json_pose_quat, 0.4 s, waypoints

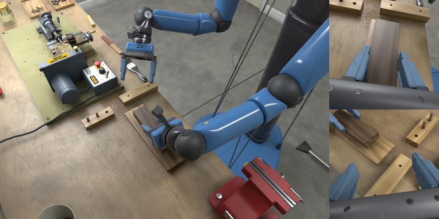R 550 -189 92, 56 60 -58, 73 -68 0, 94. L 604 -4 63, -2 -81 -58, -100 2 0, 49. Camera 843 407 754, -35 -51 -79, -82 57 0
{"right": {"position": [0.550, -0.189, 0.092], "rotation": [0.182, -0.814, -0.355, -0.423], "gripper": 0.094}, "left": {"position": [0.604, -0.004, 0.063], "rotation": [0.326, 0.623, -0.636, 0.318], "gripper": 0.049}}

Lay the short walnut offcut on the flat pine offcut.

{"left": {"position": [0.605, -0.004, 0.054], "rotation": [0.326, 0.623, -0.635, 0.319], "gripper": 0.040}}
